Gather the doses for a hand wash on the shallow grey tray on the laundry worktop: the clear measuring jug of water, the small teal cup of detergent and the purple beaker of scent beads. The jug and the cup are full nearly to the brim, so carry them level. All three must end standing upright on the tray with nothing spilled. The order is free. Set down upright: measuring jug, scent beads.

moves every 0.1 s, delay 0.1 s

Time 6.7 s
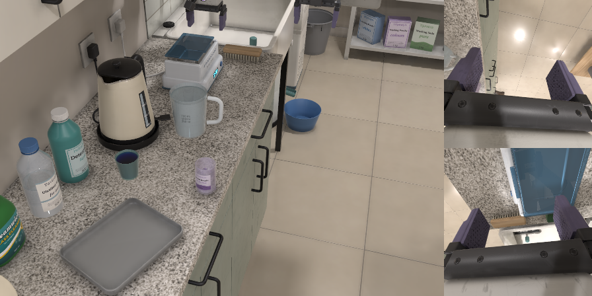C538 R487674629500600499404500528094e453640702 L566653587500600500596500472094e647618583

hold
R500497500 L500497500
R500490500e500491500 L500490500e500491500
R500482500e500482500 L500482500e500482500
R500478500e500478500 L500478500e500478500
R500478500e500479500 L500478500e500479500
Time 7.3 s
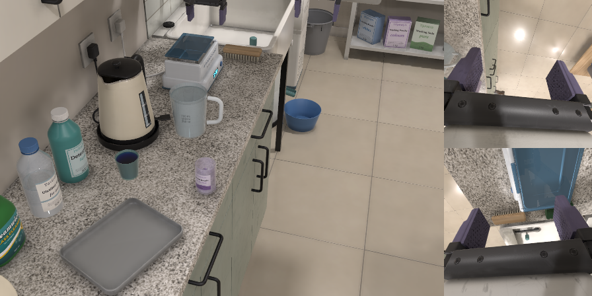C538 R487668629500600499404500528094e453636702 L566647587500600500596500471094e647614584

R500481500e500480500 L500481500e500480500
R500488500e500485501 L500488500e500486500
Le499494500
hold
R500500500 L500500500
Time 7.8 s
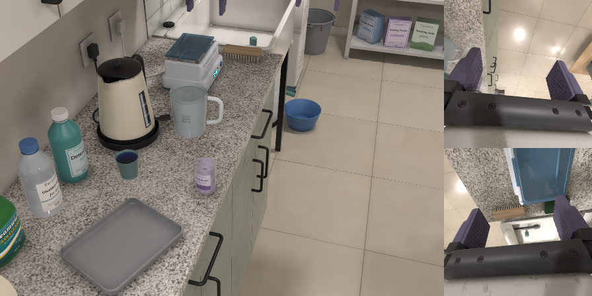C538 R487661629500600499404500528094e453627702 L566641587500600500596500471094e647605583

hold
hold
B502500500
B510500500
B521500500
B533500500
